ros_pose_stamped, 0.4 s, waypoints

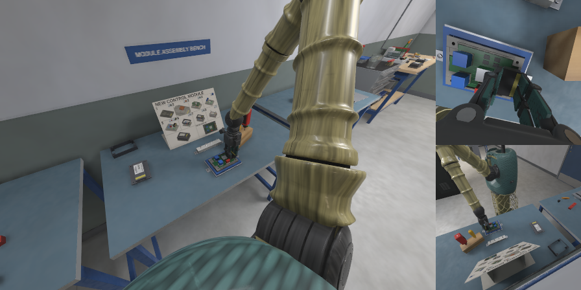R 501 -526 904, 0 0 -100, -18 -98 0, 31. Base. Head -43 42. Camera 111 -58 1513, 54 -51 -67, -68 -73 0
pose: {position: {x: 0.5006, y: -0.5262, z: 0.9040}, orientation: {x: 0.996, y: -0.089, z: 0.002, w: 0.002}}
gripper: {position: 0.0311}
base: {forward: 0.0000, left: 0.0000, turn_left: 0.000}
head: {pan: -0.751, tilt: 0.734}

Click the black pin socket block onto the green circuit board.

pose: {position: {x: 0.5007, y: -0.5254, z: 0.9025}, orientation: {x: 0.996, y: -0.089, z: 0.002, w: 0.001}}
gripper: {position: 0.0461}
head: {pan: -0.749, tilt: 0.734}
